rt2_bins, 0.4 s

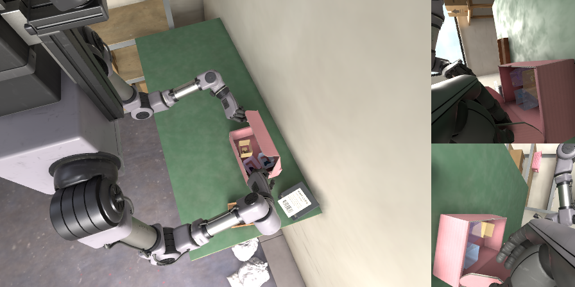R 498 -166 189, 75 33 -57, -47 88 -12, 29, tips 15 25 124, 22 69 125, 5 69 125, -11 40 66, -27 38 59. L 523 136 161, 78 -31 -55, 41 91 7, 0, tips 15 -38 124, 21 -50 126, 5 -51 125, -12 -43 55, -28 -40 51. Base. Camera 255 -382 1057, 10 43 -90, 96 -29 -3

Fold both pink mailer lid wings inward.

0 143 136 116 128 128 128 178 128 128 128 128 128 128 128 128 128 128 128 128 128 128 128 128 128 128 128 128 128 255 128 128 128 128 128 128 128 128 128 128 128 128 128 128 128 128 128 128
